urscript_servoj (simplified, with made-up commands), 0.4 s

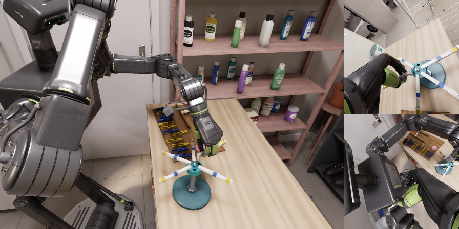R joints 114 38 -56 107 -25 99 -111, 172 -92 528, -82 1 -57, 42 68 -60, 49, tips 15 15 124, 21 79 125, 4 79 125, -12 80 122, -27 82 110. L joints 86 15 -80 85 69 -69 17, 537 -45 210, 4 13 -99, -63 77 8, 6, tips 16 -36 124, 24 -56 125, 7 -57 125, -10 -42 56, -22 -42 51. Torso joints 463. Base. Camera 488 -596 759, -9 80 -59, 99 13 2
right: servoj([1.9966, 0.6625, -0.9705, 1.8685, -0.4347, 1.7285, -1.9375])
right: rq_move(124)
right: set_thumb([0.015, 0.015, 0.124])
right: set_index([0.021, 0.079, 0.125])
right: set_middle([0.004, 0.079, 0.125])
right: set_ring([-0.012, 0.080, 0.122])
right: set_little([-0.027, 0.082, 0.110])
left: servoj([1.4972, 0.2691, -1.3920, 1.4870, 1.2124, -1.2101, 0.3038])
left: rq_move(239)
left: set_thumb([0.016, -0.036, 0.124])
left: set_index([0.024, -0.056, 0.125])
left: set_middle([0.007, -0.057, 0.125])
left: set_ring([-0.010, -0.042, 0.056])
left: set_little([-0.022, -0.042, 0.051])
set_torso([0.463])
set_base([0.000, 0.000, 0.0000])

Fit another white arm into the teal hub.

right: servoj([1.9952, 0.6646, -0.9702, 1.8711, -0.4348, 1.7271, -1.9377])
right: rq_move(123)
right: set_index([0.021, 0.080, 0.125])
right: set_ring([-0.012, 0.079, 0.122])
left: servoj([1.4869, 0.2521, -1.4172, 1.4629, 1.2138, -1.1668, 0.2843])
left: rq_move(255)
left: set_thumb([0.019, -0.055, 0.117])
left: set_index([0.022, -0.047, 0.122])
left: set_middle([0.005, -0.049, 0.121])
left: set_ring([-0.011, -0.042, 0.056])
left: set_little([-0.021, -0.041, 0.052])
set_base([0.000, 0.000, 0.0004])
